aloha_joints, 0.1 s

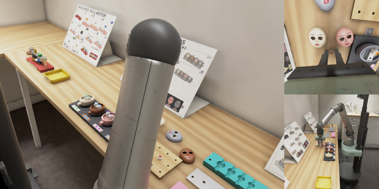R joints -19 21 25 106 -11 55 -51, 410 305 21, 0 0 -100, -99 -17 0, 22. Torso joints 326. Base. Camera -97 -204 558, 60 61 -52, 73 -68 5
[-0.328, 0.370, 0.443, 1.846, -0.192, 0.962, -0.883, 0.20, 0.326, 0.000, 0.000, 0.000]

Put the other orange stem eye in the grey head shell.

[-0.328, 0.371, 0.442, 1.846, -0.192, 0.963, -0.884, 0.20, 0.326, 0.000, 0.000, 0.000]
